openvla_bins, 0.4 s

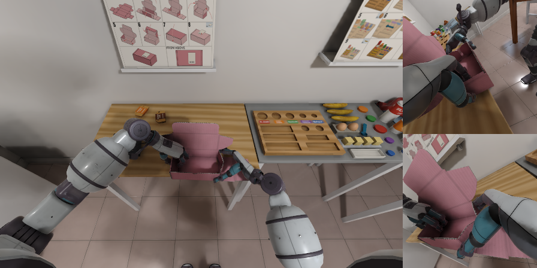R 69 142 756, -91 22 35, 4 -79 61, 119, tips 21 -17 150, 30 136 151, 6 127 155. L -120 136 767, 3 62 78, -100 0 4, 19, tips 21 -35 152, 30 -73 152, 6 -77 152. Base. Head 0 52. Camera 719, 0 -62 -79

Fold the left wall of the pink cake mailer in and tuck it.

128 128 128 128 128 128 243 128 128 128 128 128 128 128 128 128 128 128 128 128 128 128 1 129 124 127 127 132 128 128 131 128 128 128 128 128 128
